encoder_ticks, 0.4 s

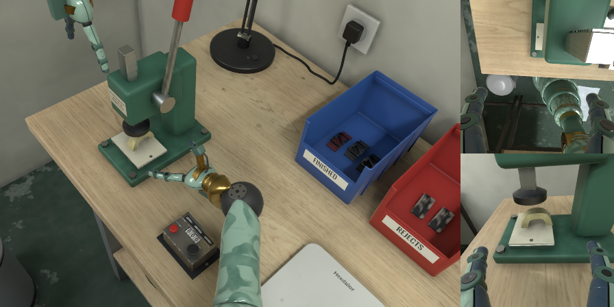R joints 57 22 -65 73 126 -50 11, 443 77 72, -5 96 -28, 100 5 0, 83, tips 0 -50 97, 0 49 97. L joints 127 54 -105 102 111 -98 137, 386 210 255, 0 0 -100, 0 -100 0, 83, tips 0 50 96, 0 -49 97. Torso joints 377. Camera 176 -289 664, 47 41 -78, 73 -67 9
2701,2300,1308,2884,3477,1480,2176,83,0,-50,97,0,49,97,3496,2661,855,3205,3311,933,3604,83,0,50,96,0,-49,97,377

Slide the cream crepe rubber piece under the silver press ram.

2704,2177,1308,2740,3469,1442,2110,67,0,-40,97,0,39,98,3496,2661,855,3205,3311,933,3604,83,0,50,96,0,-49,97,377
